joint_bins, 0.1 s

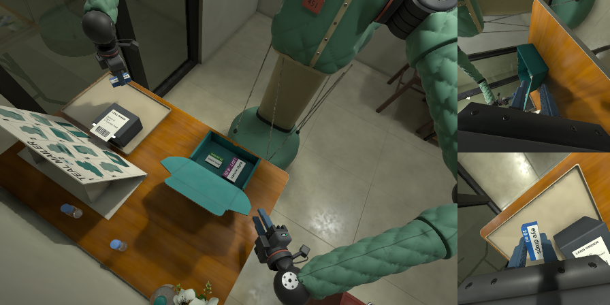R joints 69 85 -84 117 81 -77 57, 587 -544 871, 0 0 -100, 41 91 0, 27. L joints 76 40 -97 79 146 -85 -42, 751 147 861, -63 -64 -43, 57 0 -82, 26. Torso joints 677. Base. Camera 966 65 1565, -44 -14 -89, -51 85 12

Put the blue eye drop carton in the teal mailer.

138 122 118 132 126 126 134 53 128 128 128 128 128 128 128 61 127 128 128 128
